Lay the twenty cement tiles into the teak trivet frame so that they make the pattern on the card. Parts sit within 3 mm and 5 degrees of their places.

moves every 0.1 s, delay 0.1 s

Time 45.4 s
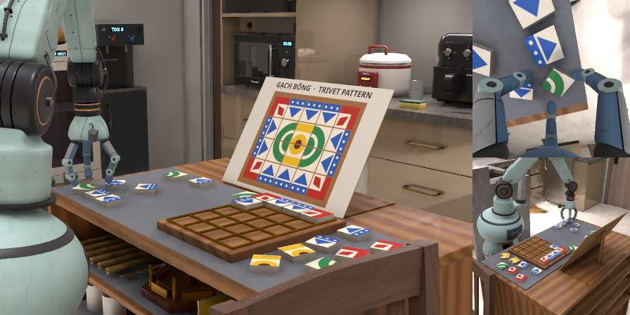C512 R412592624500600500402500518072t500456647i538522646m462522647e417461571

hold
hold
R499510500t500507500i494496500m506496500
R499518500500501500500t500512500i490494500m510494500
R499514500t500512500i490494500m511494500
Ri490494500m510494500
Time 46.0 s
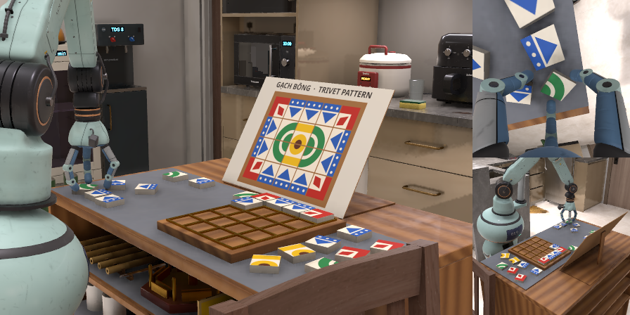C512 R412596624500600500402500517062t500462647i534520647m466520647e417463574

Rt500501499i497499499m503498499
R500499500t500503498i493497497m507497497
R500494500
R501487500500501500500m508497497
R506480496501507500500t500501500m507498498
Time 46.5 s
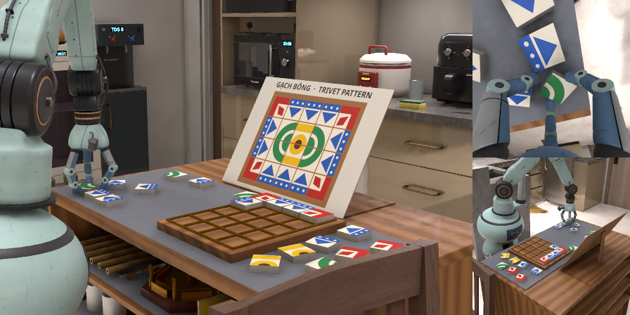C512 R412596624500600500402500518048t500470645i530515646m470515646e417463574

R514476491501513501500
R528480484500521502500
R540487477500527502500
R547494472500531502500
R550498470499533503500
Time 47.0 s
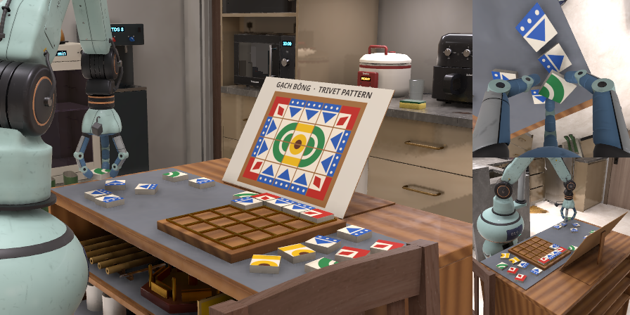C512 R423587617498600501411497546047t500471645i530515646m470514646e423455563

R552500469499534503500
R552500469499534503500
R551500469498533503500
R552499468498534503500
R553500469497534503500
